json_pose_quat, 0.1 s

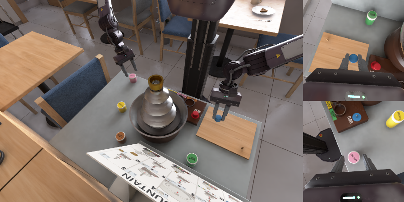R 278 -290 834, 13 40 -91, 95 -30 1, 58. L 360 252 850, 48 10 -87, 19 -98 0, 26. Base. Camera 802 230 1455, -49 -37 -79, -52 85 -8
{"right": {"position": [0.278, -0.290, 0.834], "rotation": [0.126, -0.788, -0.576, -0.177], "gripper": 0.058}, "left": {"position": [0.360, 0.252, 0.850], "rotation": [0.027, -0.962, -0.092, -0.254], "gripper": 0.026}, "base": [0.000, 0.000, 0.000]}

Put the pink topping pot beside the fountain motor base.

{"left": {"position": [0.340, 0.196, 0.864], "rotation": [0.020, -0.965, -0.066, -0.254], "gripper": 0.015}}
